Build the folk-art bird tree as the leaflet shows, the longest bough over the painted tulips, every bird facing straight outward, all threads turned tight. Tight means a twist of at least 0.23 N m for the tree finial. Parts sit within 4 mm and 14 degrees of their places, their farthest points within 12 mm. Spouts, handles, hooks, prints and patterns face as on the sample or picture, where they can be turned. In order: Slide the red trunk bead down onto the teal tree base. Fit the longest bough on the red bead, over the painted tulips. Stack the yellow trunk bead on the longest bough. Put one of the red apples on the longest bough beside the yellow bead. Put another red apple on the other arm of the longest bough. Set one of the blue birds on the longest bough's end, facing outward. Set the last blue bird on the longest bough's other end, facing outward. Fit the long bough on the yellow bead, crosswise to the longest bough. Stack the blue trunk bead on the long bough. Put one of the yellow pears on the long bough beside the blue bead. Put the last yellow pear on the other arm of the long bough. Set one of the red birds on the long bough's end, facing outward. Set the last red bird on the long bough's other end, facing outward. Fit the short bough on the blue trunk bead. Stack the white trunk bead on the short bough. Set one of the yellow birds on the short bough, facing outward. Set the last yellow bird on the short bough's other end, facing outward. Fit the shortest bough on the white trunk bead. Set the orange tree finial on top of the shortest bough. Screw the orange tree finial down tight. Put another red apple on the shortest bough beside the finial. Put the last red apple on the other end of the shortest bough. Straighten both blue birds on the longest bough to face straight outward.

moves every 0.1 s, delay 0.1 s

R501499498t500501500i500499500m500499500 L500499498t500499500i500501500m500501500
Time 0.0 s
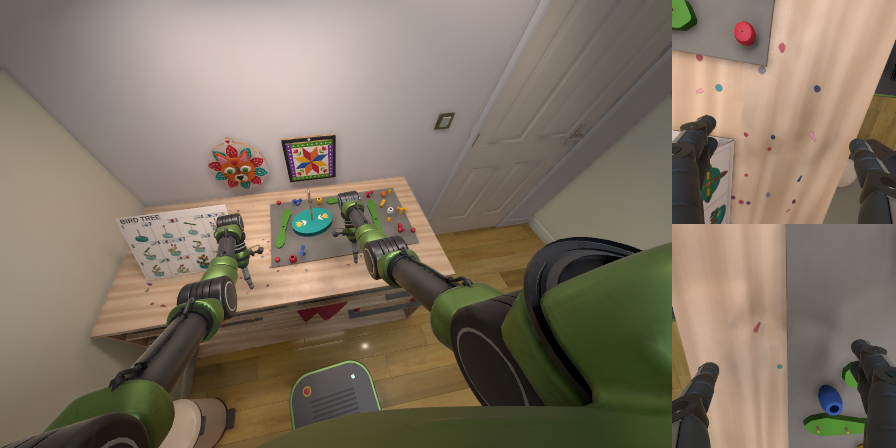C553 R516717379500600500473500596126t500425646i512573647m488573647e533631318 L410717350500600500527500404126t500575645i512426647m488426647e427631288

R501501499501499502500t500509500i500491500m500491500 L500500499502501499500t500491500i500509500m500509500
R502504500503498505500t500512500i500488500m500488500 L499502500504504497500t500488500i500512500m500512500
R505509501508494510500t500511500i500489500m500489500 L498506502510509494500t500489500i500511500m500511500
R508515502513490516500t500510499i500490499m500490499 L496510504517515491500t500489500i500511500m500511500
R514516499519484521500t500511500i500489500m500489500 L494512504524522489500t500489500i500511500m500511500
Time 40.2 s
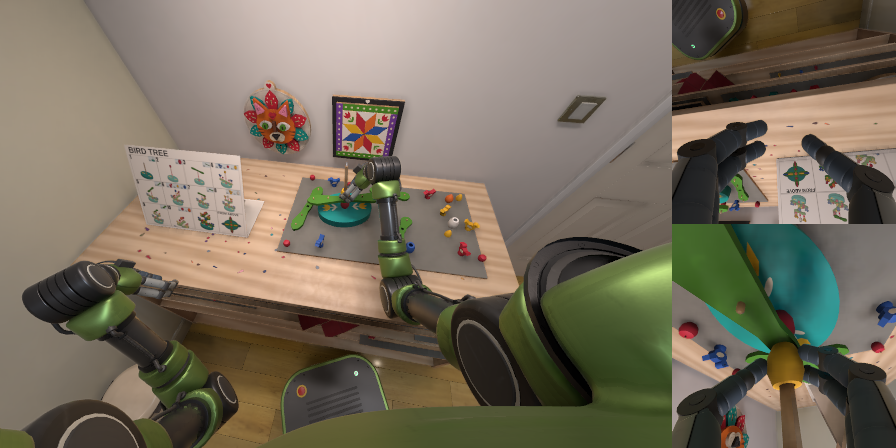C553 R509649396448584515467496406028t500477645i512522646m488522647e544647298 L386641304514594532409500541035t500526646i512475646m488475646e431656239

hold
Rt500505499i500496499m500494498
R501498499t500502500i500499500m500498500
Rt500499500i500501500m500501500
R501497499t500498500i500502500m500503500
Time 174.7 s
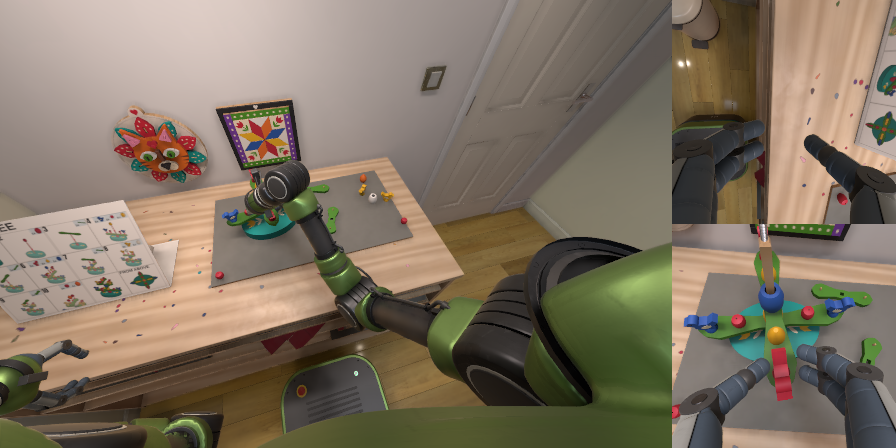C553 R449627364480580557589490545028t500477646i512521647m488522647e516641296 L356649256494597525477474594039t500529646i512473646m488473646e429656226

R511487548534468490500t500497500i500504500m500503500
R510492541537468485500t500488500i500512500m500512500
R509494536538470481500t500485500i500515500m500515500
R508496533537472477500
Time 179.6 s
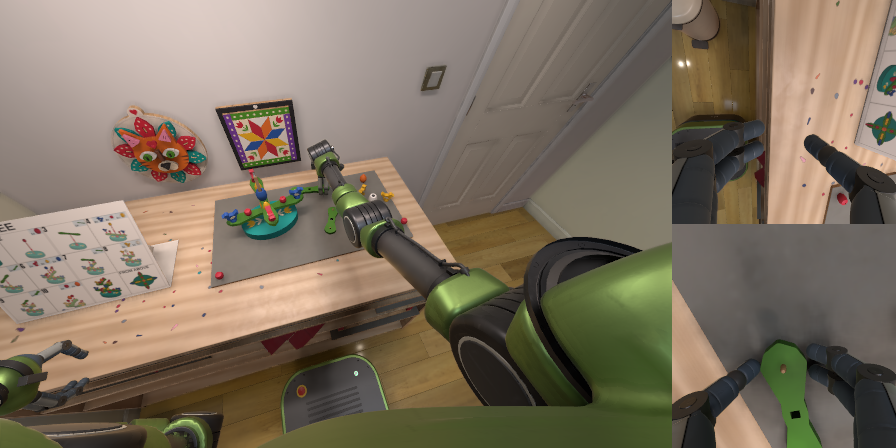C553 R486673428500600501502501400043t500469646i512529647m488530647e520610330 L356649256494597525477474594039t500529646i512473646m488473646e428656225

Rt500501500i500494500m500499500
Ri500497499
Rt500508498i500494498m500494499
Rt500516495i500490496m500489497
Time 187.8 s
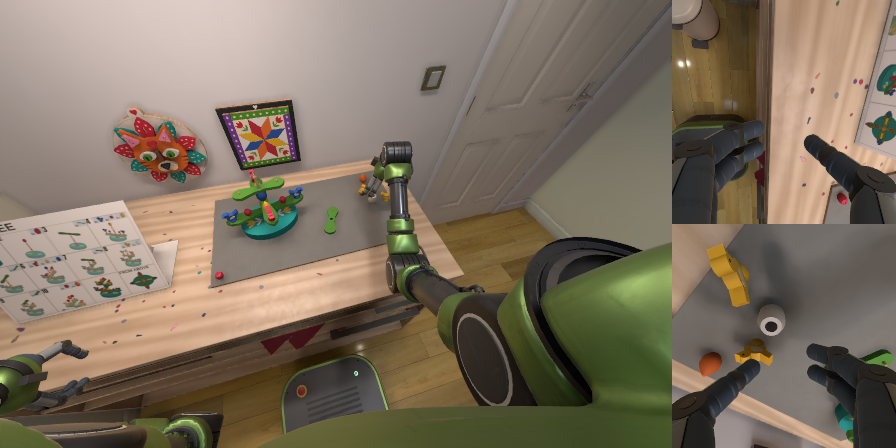C553 R537657410470595507467497406046t500468646i512530646m488530646e550640311 L356649256494597525477474594039t500529646i512473646m488473646e428656225

R507508500
R503504500
hold
R501500499
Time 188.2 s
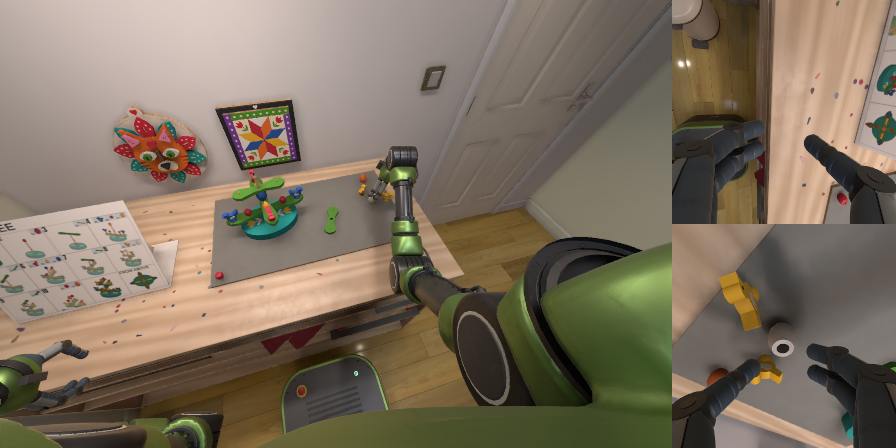C553 R539660410470595507467497406046t500468646i512530646m488530646e550640310 L356649256494597525477474594039t500529646i512473646m488473646e428656225

hold
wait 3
R500505500
R499512500
R499521500
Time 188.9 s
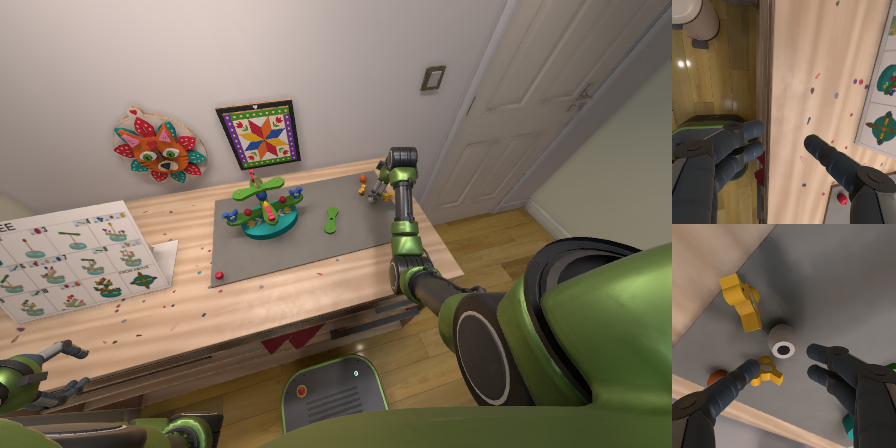C553 R538662410470595507467497406046t500468646i512530646m488530646e550640310 L356649256494597525477474594039t500529646i512473646m488473646e428656225

R499525499
R500524499
R500520499t500504500i500496500m500496500
R501512499t500505500
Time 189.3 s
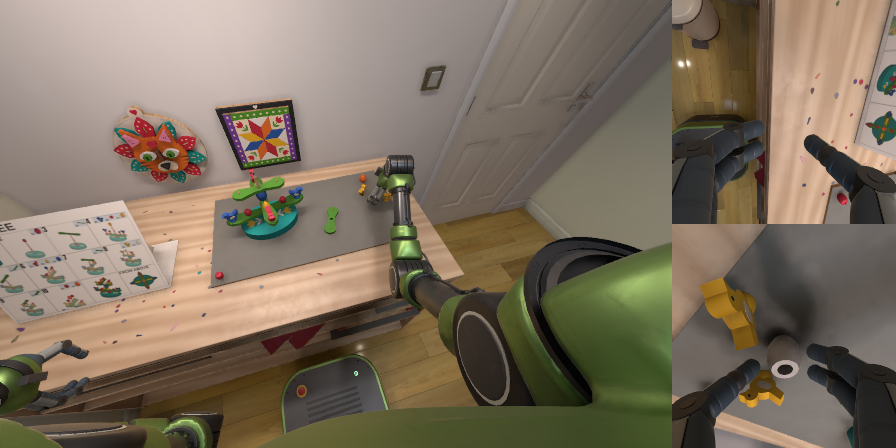C553 R538669410470595507467497406043t500469646i512529646m488529646e550642307 L356649256494597525477474594039t500529646i512473646m488473646e428656225

Rt500505500i500496500m500496500
R501501499t500505500i500496500m500496500
Rt500505500i500496500m500496500
Rt500505500i500496500m500496500
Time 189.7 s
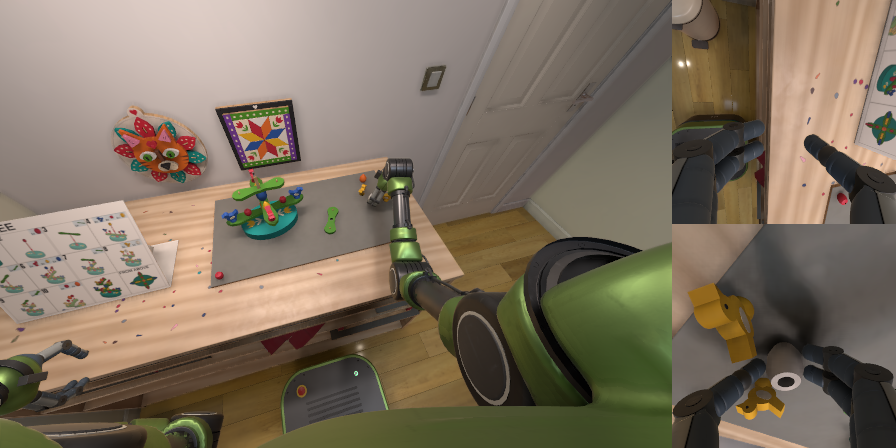C553 R538670410470595507467497406032t500475646i512524646m488524646e550642307 L356649256494597525477474594039t500529646i512473646m488473646e428656225

Rt500505500i500496500m500496500
Rt500501500i500496500m500501500
Rt500502499i500499500m500499500
Rt500506498i500497499m500496499
hold
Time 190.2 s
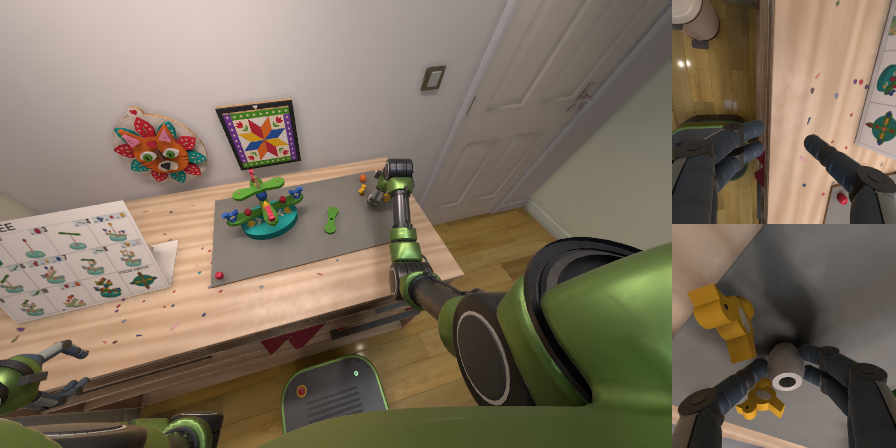C553 R538670410470595507467497406029t500477645i512523647m488524646e550642307 L356649256494597525477474594039t500529646i512473646m488473646e428656225

Rt500505499m500497499
Rm500496499
hold
hold
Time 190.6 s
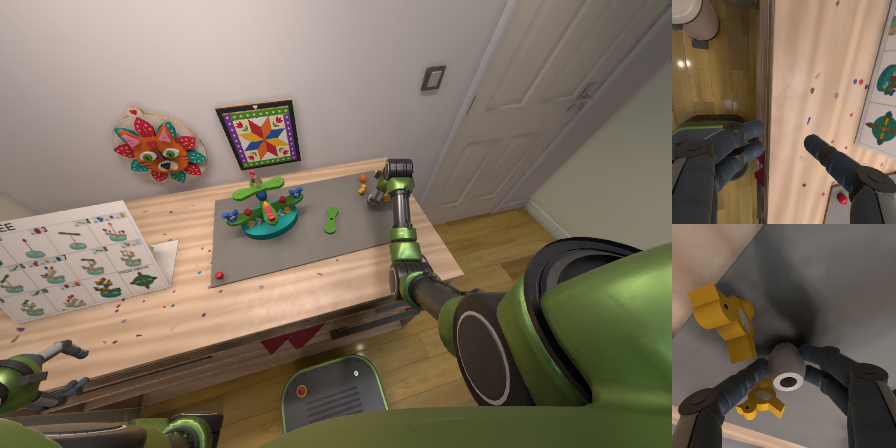C553 R538670410470595507467497406029t500478645i512523646m488524646e550642307 L356649256494597525477474594039t500529646i512473646m488473646e428656225

R500496499
R500491499
R499479499
R494468498
R477456493
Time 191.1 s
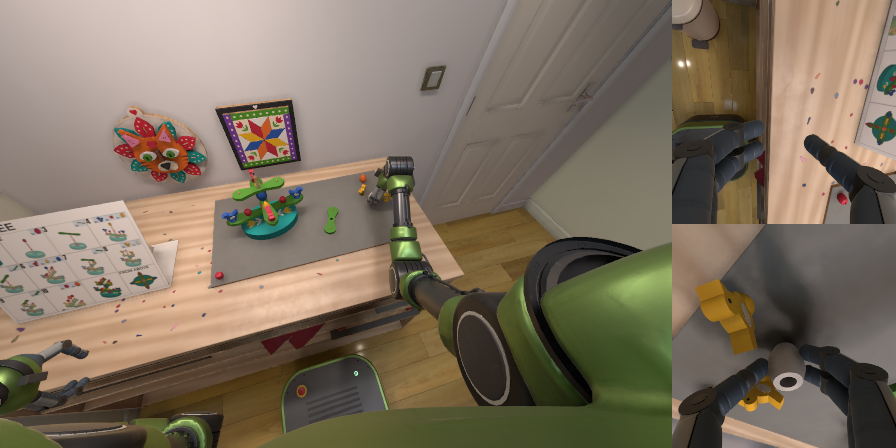C553 R537664410470595508467497406029t500478645i512523646m488524646e550641308 L356649256494597525477474594039t500529646i512473646m488473646e428656225

R457450488
R439450483
R430452481
R426455479
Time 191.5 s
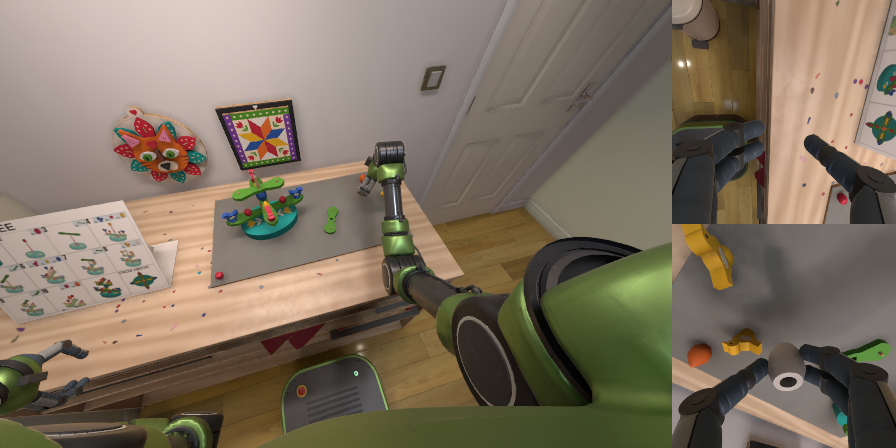C553 R521650406470595508467497406029t500478645i512523646m488524646e543639311 L356649256494597525477474594039t500529646i512473646m488473646e428656225

R426456479499499501500
R425457479
R426457479
R425457479
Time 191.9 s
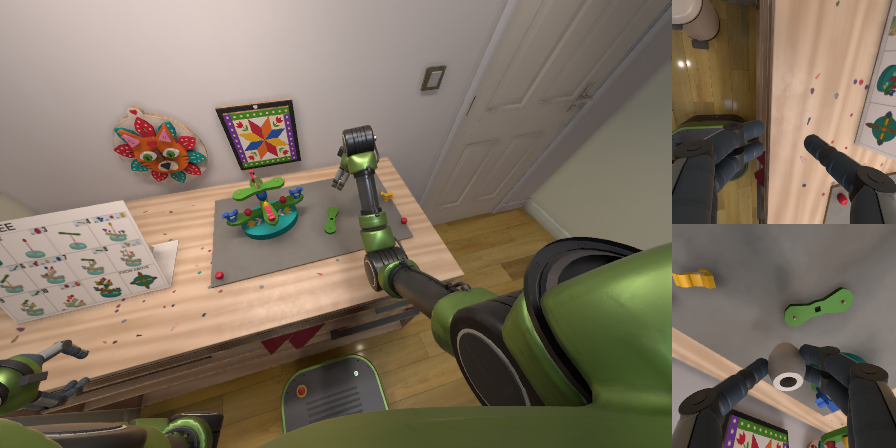C553 R494634398470595507468497405029t500478645i512523646m488524646e531634314 L356649256494597525477474594039t500529646i512473646m488473646e428656225

R425457480499500500500
R425457480
R426457480
R426456479499499501500
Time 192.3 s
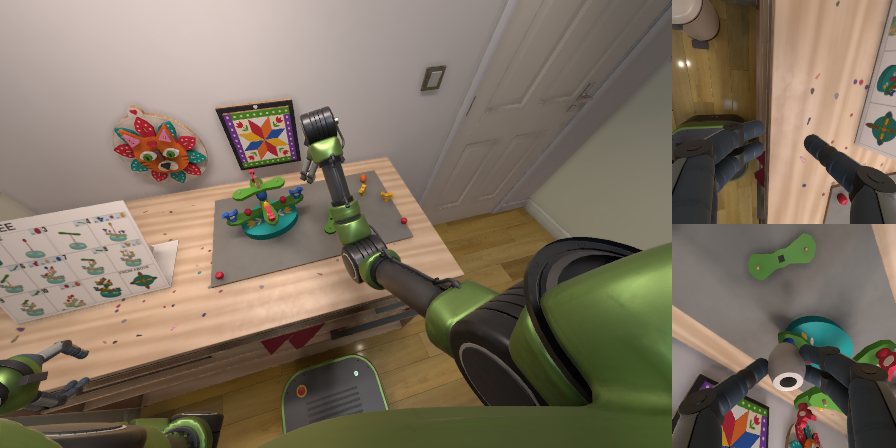C553 R469620392470595506467496406029t500478645i512523646m488524646e516625316 L356649256494597525477474594039t500529646i512473646m488473646e428656225

R426457479
R428458479
R433462481
R444472484
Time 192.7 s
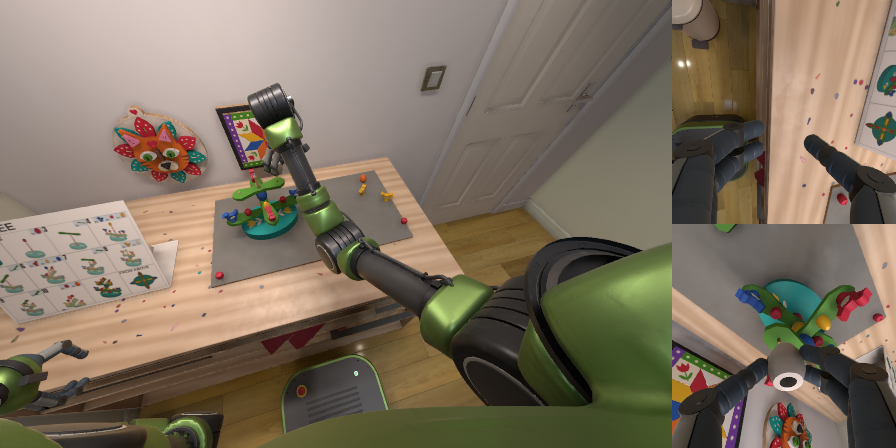C553 R446607385469595505468495405029t500478645i512523646m488524646e500613317 L356649256494597525477474594039t500529646i512473646m488473646e429656225

R458482487
R475493492
R487499495
hold
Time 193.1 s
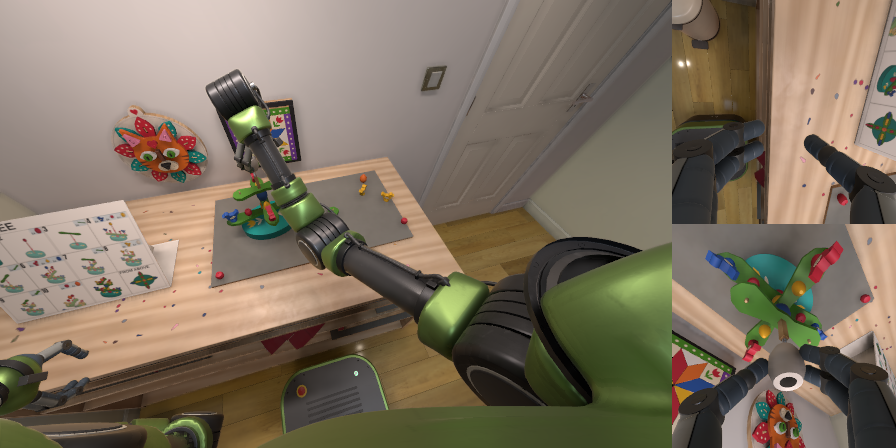C553 R437605383469595505468495405029t500478645i512523646m488524646e494607316 L356649256494597525477474594039t500529646i512473646m488473646e429656225

hold
hold
hold
R502501500500500499500
R502504500501500498500
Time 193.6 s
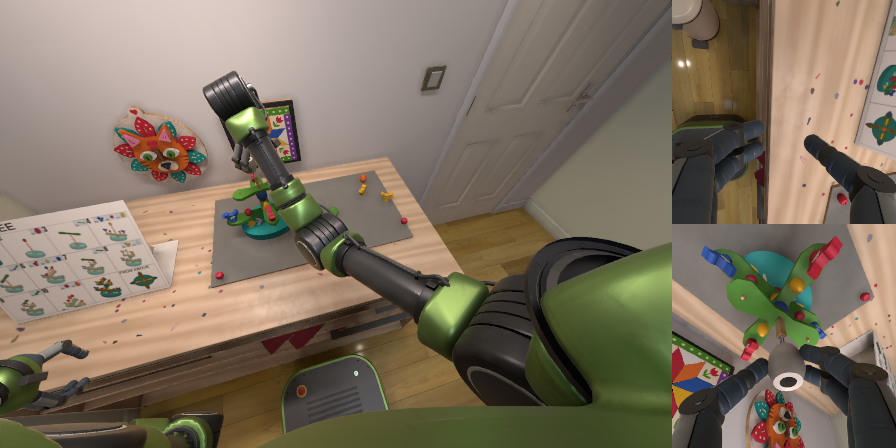C553 R436605383470595505468495405029t500478645i512523646m488524646e494607315 L356649256494597525477474594039t500529646i512473646m488473646e429656225

R502507500
R502509499
R502510499
R502511499
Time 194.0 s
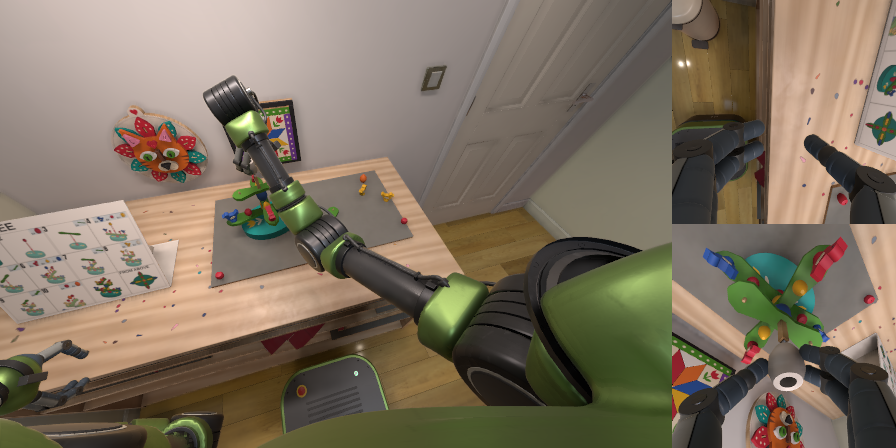C553 R437608383471595506468496405029t500478645i512523646m488524646e494608314 L356649256494597525477474594039t500529646i512473646m488473646e429656225

R501513499
R501514499
R501515499
R502516499
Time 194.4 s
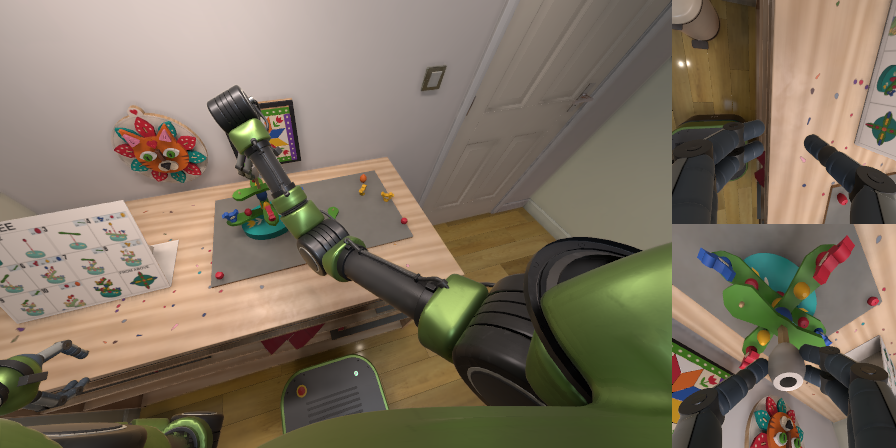C553 R436613383471595506468496405029t500478645i512523646m488524646e495611313 L356649256494597525477474594039t500529646i512473646m488473646e429656225

R502521499
R502526499
R501525500
R501521499
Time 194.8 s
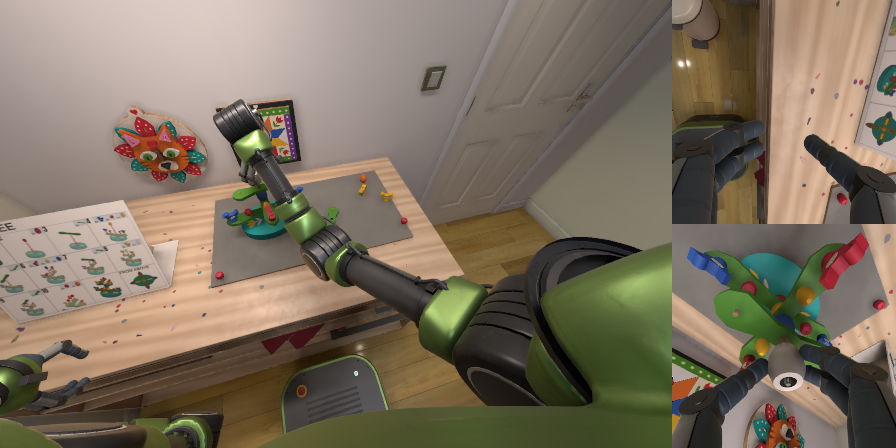C553 R436621383471596506468496405029t500478645i512523646m488524646e497615312 L356649256494597525477474594039t500529646i512473646m488473646e429656225

R501512499
hold
hold
hold
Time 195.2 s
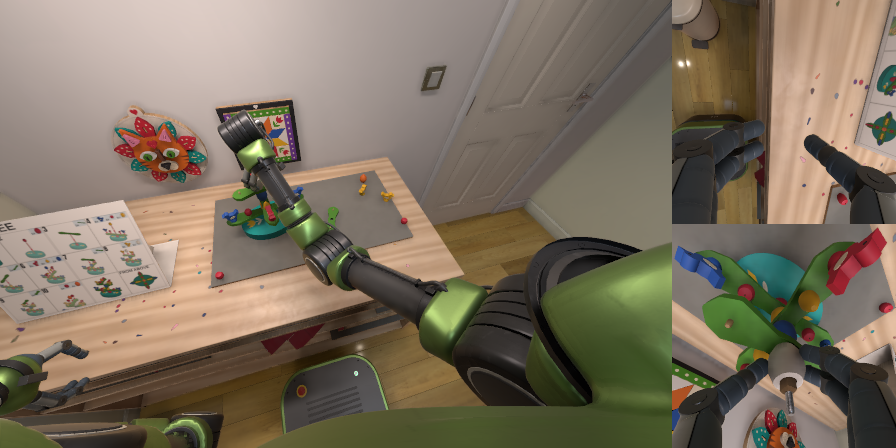C553 R436624383471595506468496405029t500477645i512523646m488524646e497617311 L356649256494597525477474594039t500529646i512473646m488473646e429656225

Rt500503499m500497499
R502498500t500501500i500499500m500499500
Rt500499500i500501500m500501500
R501497500t500498500i500502500m500502500
R501496499t500497500i500504500m500504500
R501493499t500496500i500505500m500505500
R504485499t500493500i500506500m500505500
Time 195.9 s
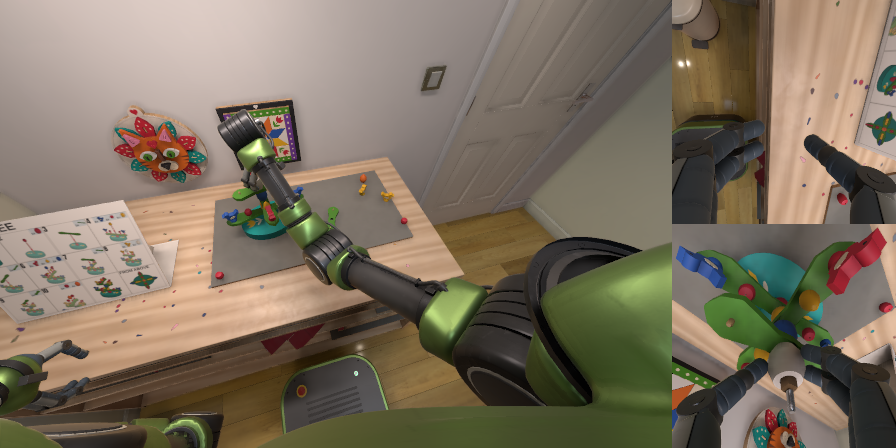C553 R436623383471595506468496405034t500475646i512526647m488526647e497616311 L356649256494597525477474594039t500529646i512473646m488473646e429656225

R510478499i500504500
R532484499
R555496499500500501500
R575512500500501503500
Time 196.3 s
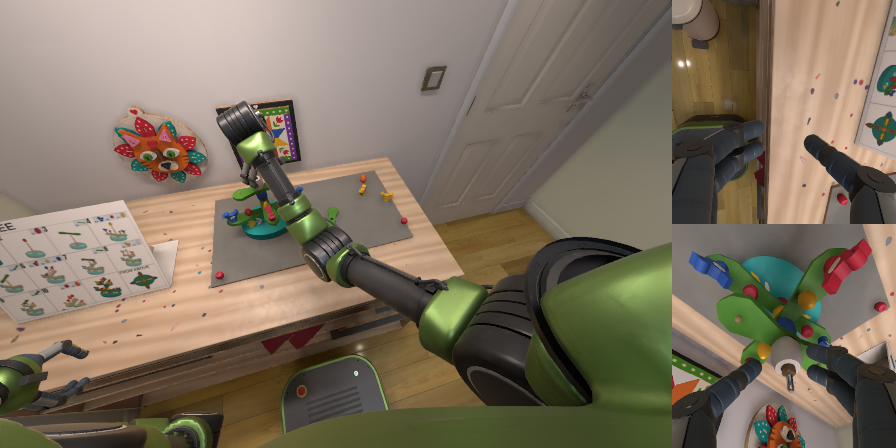C553 R444618383471595506468497405045t500469646i512531647m488530647e500618312 L356649256494597525477474594039t500529646i512473646m488473646e429656225

R583522499500501504500t500505500i500496500m500496500
R586527499501501505500i500495500m500495500
R586529499501500505500i500495500m500495500
R585529500502500506500t500504499
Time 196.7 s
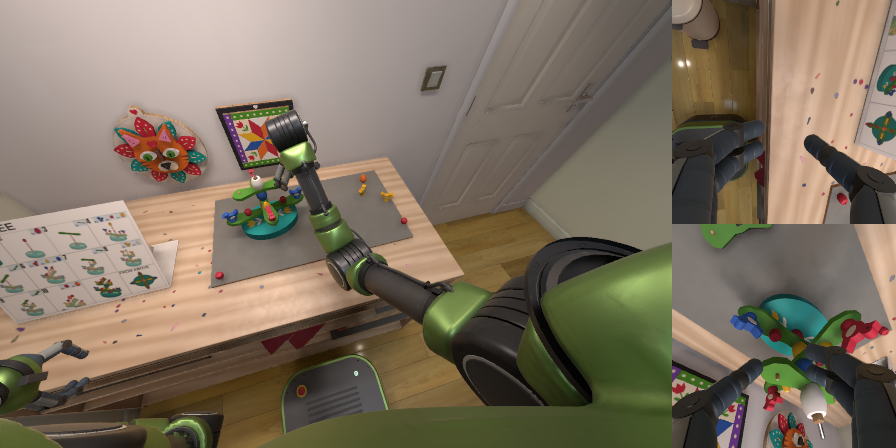C553 R471626383466594507467496406036t500473646i512526647m488526647e517632310 L356649256494597525477474594039t500529646i512473646m488473646e428656225

R585529502502500507500t500501500i500499500m500499500
R584529507502501508500
R584530513501501508500
R582530521501501508500
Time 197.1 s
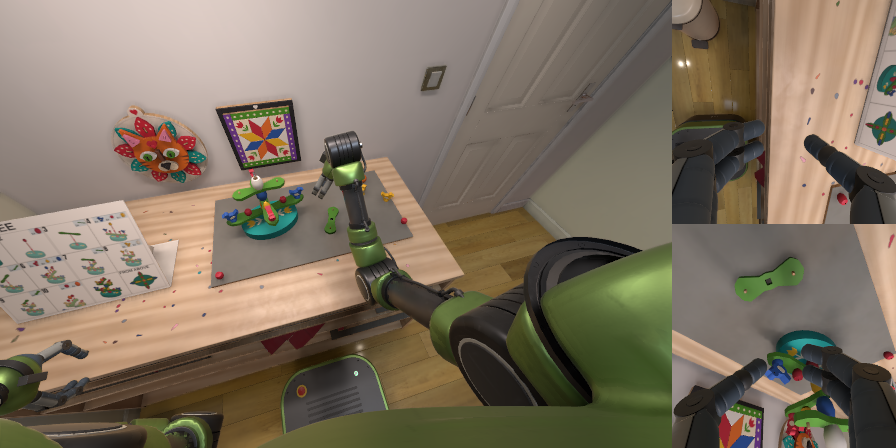C553 R494634385459591509467495406034t500474645i512525647m488525646e535643304 L356649256494597525477474594039t500529646i512473646m488473646e428656225

R579530528502501508500
R577530533502501508500
R576530536502501507500
R576529537502501506500
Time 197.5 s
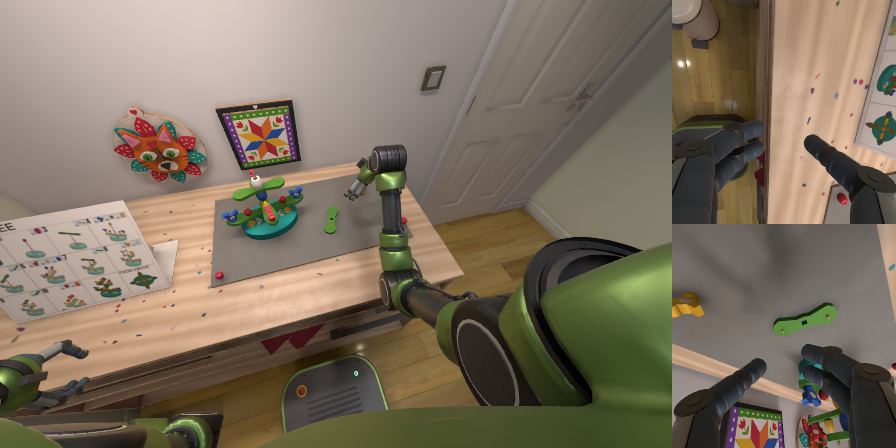C553 R522645396450586511467493406035t500474646i512525647m488525646e548645303 L356649256494597525477474594039t500529646i512473646m488473646e428656225

R575528538502501505500
R571529535501501504500
R564528532501500503500
R549525524
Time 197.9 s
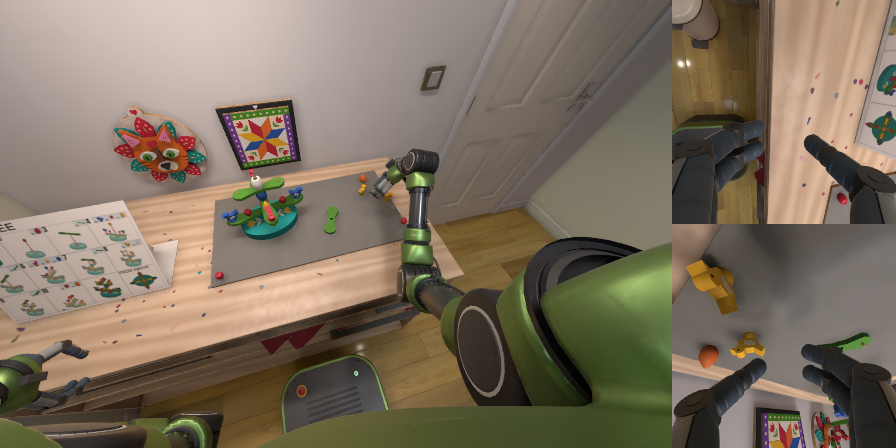C553 R543654407446583512467492406035t500474646i512525647m488525646e559642307 L356649256494597525477474594039t500529646i512473646m488473646e428656225

R533520516
R517514508501501500500
R508509503
R503504500
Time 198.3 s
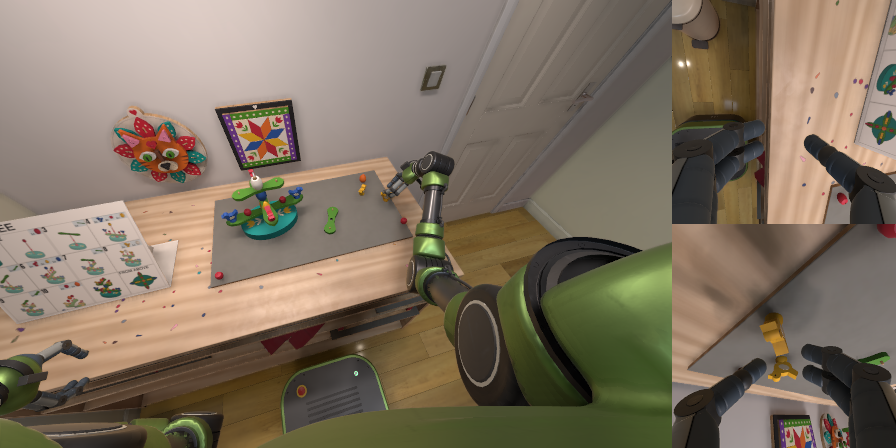C553 R554660413445582512468492406035t500474646i512525647m488525646e562640309 L356649256494597525477474594039t500529646i512473646m488473646e428656225

hold
hold
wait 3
R499499499
hold
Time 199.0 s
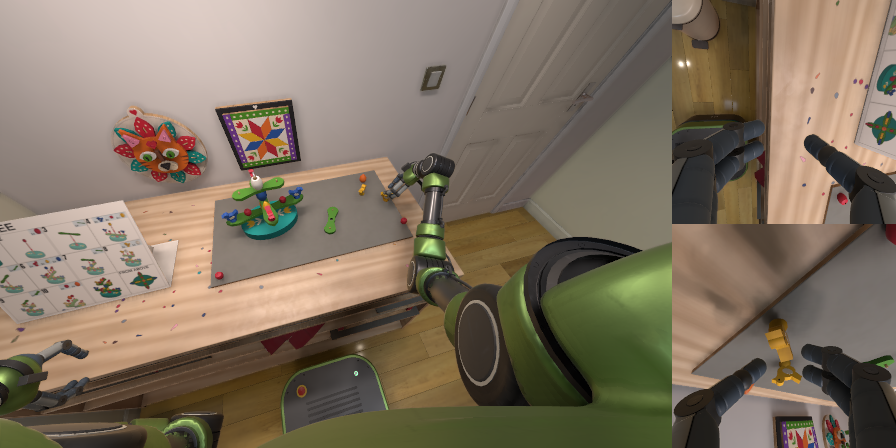C553 R554661413445583513467492406035t500474646i512525647m488525646e562640309 L356649256494597525477474594039t500529646i512473646m488473646e428656225

hold
hold
R499504500
R499510500501499500500
R499516500
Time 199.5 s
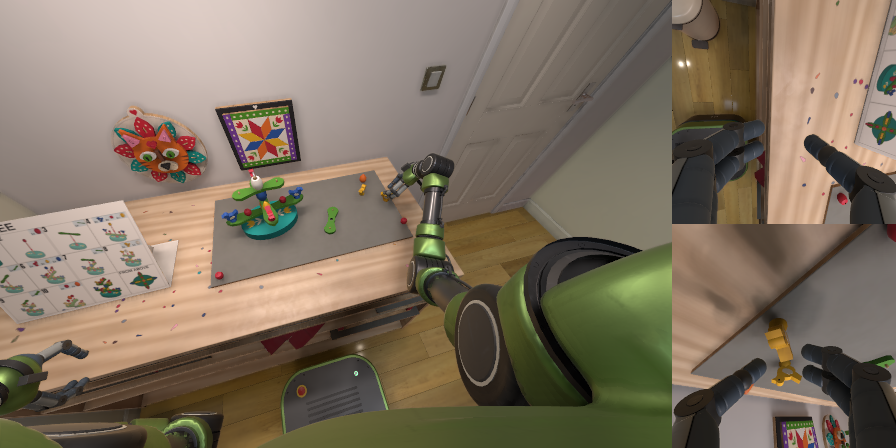C553 R554662413445583513467493406035t500474646i512525647m488525646e562640309 L356649256494597525477474594039t500529646i512473646m488473646e428656225

R499519499
R500518499
R500515499t500504500i500496500m500496500
R500509499t500505500i500495500m500495500
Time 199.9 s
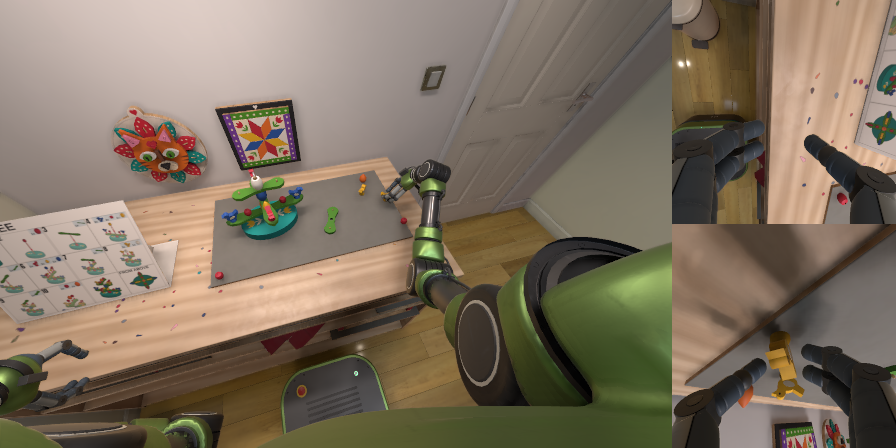C553 R553668413445582513468493406033t500474646i512525647m488525646e562641307 L356649256494597525477474594039t500529646i512473646m488473646e428656225

Rt500505500i500495500
Rt500505500i500495500m500495500
Rt500505500i500495500m500495500
Rt500505500i500495500m500495500
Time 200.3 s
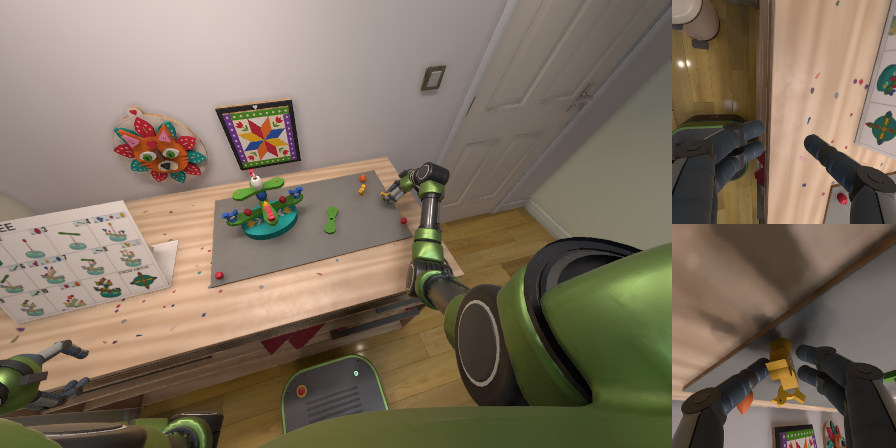C553 R553670413445582513468493406019t500482646i512518647m488518647e562641307 L356649256494597525477474594039t500529646i512473646m488473646e428656225

Rt500505500i500495500m500495500
Rt500505500i500495500m500495500
Rt500505500i500495500m500495500
Rt500501500i500499500m500499500
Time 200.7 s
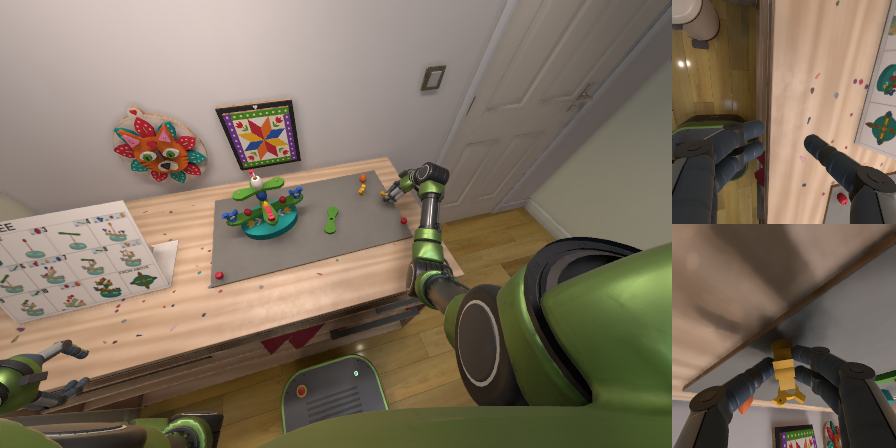C553 R553670413445582513468493406013t500485646i512514647m488515647e562641307 L356649256494597525477474594039t500529646i512473646m488473646e428656225

Rt500504498i500497499m500497499
Rt500506497i500496498m500495498
hold
Rt500507498i500495498m500494498
hold
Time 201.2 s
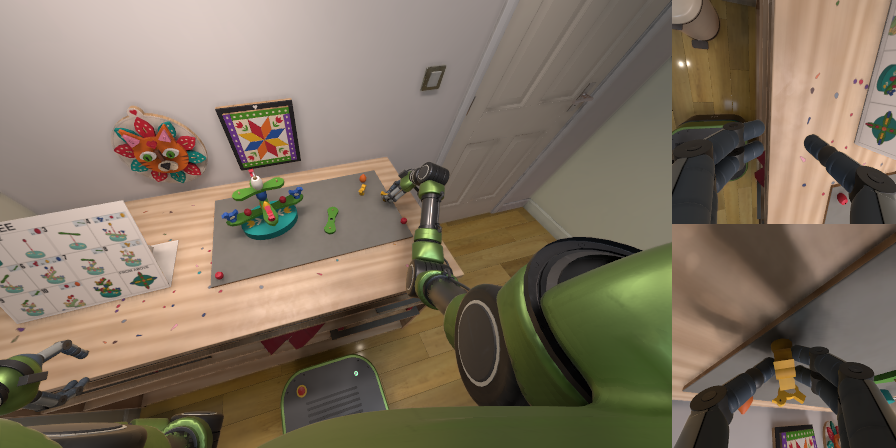C553 R553670413445582513468493406012t500486645i512514647m488515647e562641307 L356649256494597525477474594039t500529646i512473646m488473646e428656225

hold
R501497499
R500493499
R500483499
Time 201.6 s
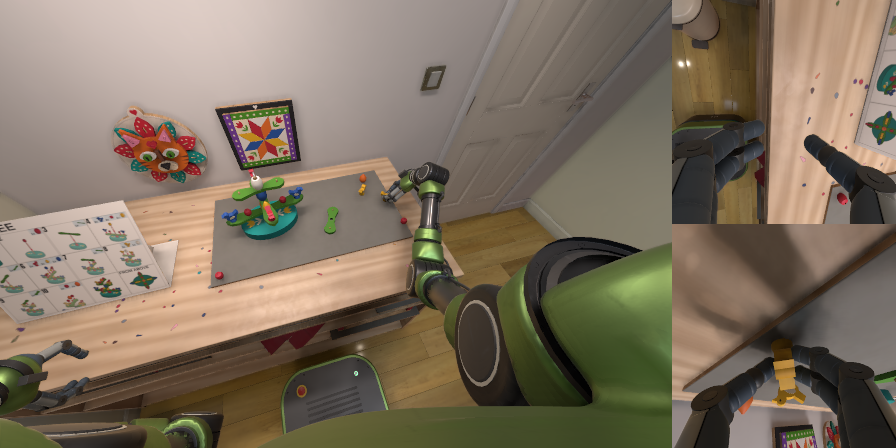C553 R553669413445582513468493406012t500486646i512514647m488515647e562641307 L356649256494597525477474594039t500529646i512473646m488473646e428656225

R496473498
R480462495
R461455491
R441454487
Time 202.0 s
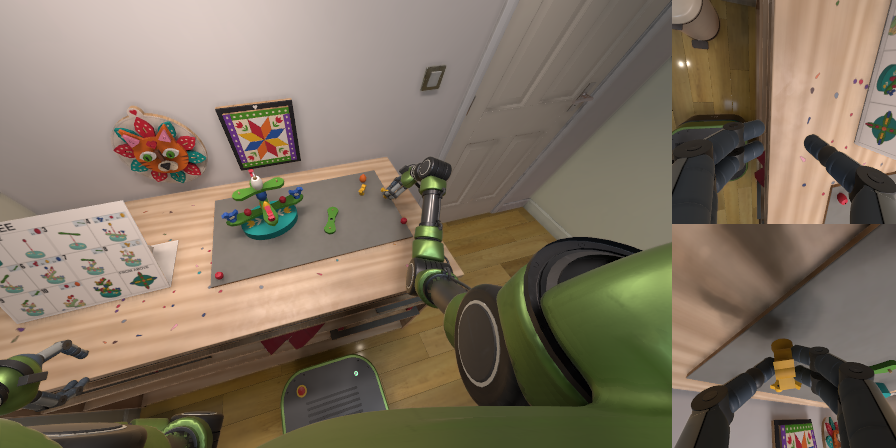C553 R550661413445582513468493406012t500486646i512514647m488515647e560641308 L356649256494597525477474594039t500529646i512473646m488473646e428656225

R429458484500498499500
R422462482499491498500
R420464482499483497500
R420464484499472497500
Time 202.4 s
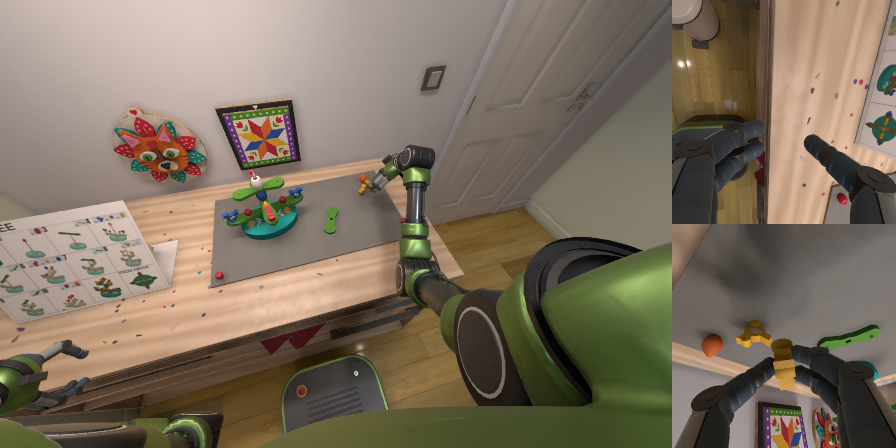C553 R525646407446584509475494403012t500486646i512514647m488515647e551640310 L356649256494597525477474594039t500529646i512473646m488473646e428656225

R421464484499464497500
R421465485499459499500
R421465484499457501500
R421464484498460504500
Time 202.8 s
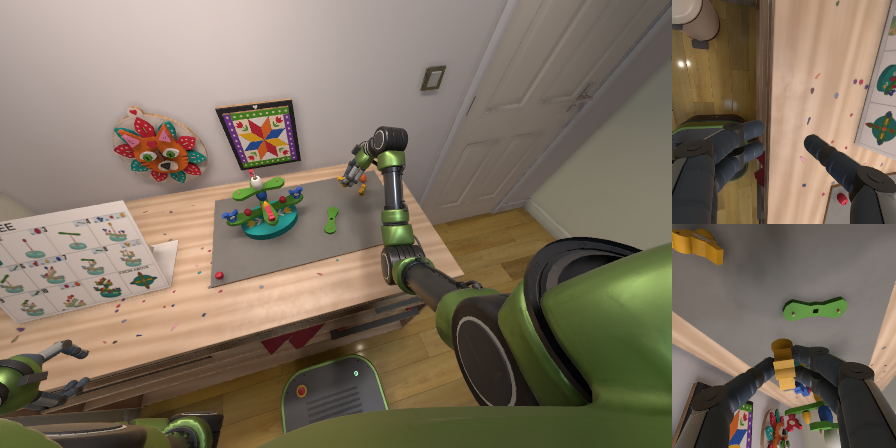C553 R502636402449585488510493401012t500486646i512514647m488515647e541631320 L356649256494597525477474594039t500529646i512473646m488473646e428656225

R421464483498466505500
R421464483498476505500
R421465483499486503500
R425468483
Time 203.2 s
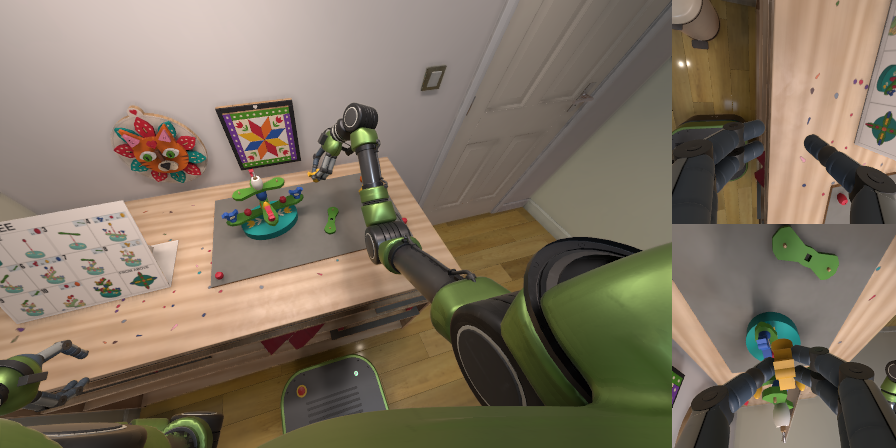C553 R473623395454582467547492412012t500486646i512514647m488515647e529620327 L356649256494597525477474594039t500529646i512473646m488473646e428656225

R432472484500498501500
R447481487
R463490490
R479498494
